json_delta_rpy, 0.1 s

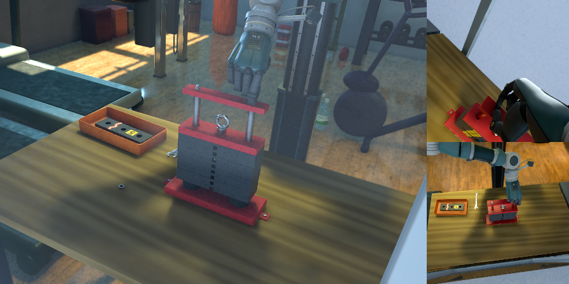R 480 14 1079, 0 -1 -100, 99 17 0, 3, tips 18 34 106, 19 58 108, 6 45 63, -10 43 56, -22 42 51. Base. Camera 1184 241 1395, -80 -35 -49, -44 90 7

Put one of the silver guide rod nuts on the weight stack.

{"arm": {"position": {"x": -0.4, "y": 0.5, "z": 0.0}, "rotation": {"roll": 0.1, "pitch": 0.0, "yaw": -12.0}, "grip": 0.00}}
